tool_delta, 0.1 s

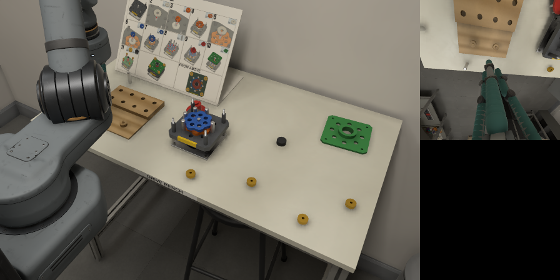R -298 662 861, 1 100 0, 93 -1 36, 24. Base. Camera 781, 0 69 73, 100 0 0

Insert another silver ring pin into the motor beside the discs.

R521446514501501499500
